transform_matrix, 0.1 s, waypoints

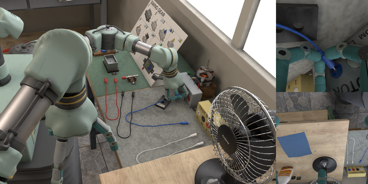R 257 -300 396, -1 0 -100, 34 94 0, 142, tips 0 -82 147, 71 41 147, -71 41 147. L 660 280 19, 35 1 -94, 6 100 3, 4, tips 0 13 131, 6 -6 131, -5 -8 131. Camera 314 -678 881, 13 75 -65, 99 -11 7
right matrix: -0.940 0.342 -0.007 0.257 0.342 0.940 0.002 -0.300 0.007 0.000 -1.000 0.396; gripper: 0.142; thumb: 0.000 -0.082 0.147; index: 0.071 0.041 0.147; middle: -0.071 0.041 0.147
left matrix: -0.936 0.061 0.348 0.660 0.068 0.998 0.008 0.280 -0.347 0.031 -0.937 0.019; gripper: 0.004; thumb: 0.000 0.013 0.131; index: 0.006 -0.006 0.131; middle: -0.005 -0.008 0.131

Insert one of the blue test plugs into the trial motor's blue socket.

right matrix: -0.940 0.340 0.000 0.258 0.340 0.940 0.000 -0.301 0.000 0.000 -1.000 0.396
left matrix: -0.935 0.062 0.349 0.664 0.069 0.998 0.009 0.280 -0.347 0.032 -0.937 0.020; gripper: 0.019; thumb: 0.000 -0.010 0.112; index: -0.020 0.012 0.099; middle: 0.018 0.010 0.101
